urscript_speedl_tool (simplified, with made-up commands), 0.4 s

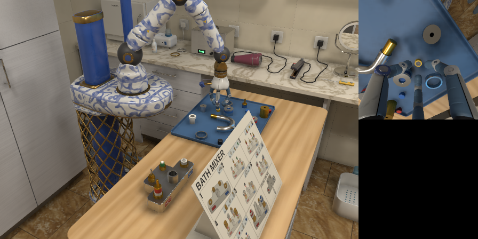R 180 764 1410, -1 100 0, 26 0 97, 32, tips 0 -24 146, 21 12 147, -21 12 147. Base. Camera 810, -1 52 86, 100 2 0

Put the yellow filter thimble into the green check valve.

speedl(in_tool([-0.001, 0.002, 0.014, 0.00, 0.00, 0.00]), a=5)
rq_move(198)
set_thumb([0.000, 0.000, 0.000])
set_index([0.000, 0.000, 0.000])
set_middle([0.000, 0.000, 0.000])
set_base([0.000, 0.000, 0.000])
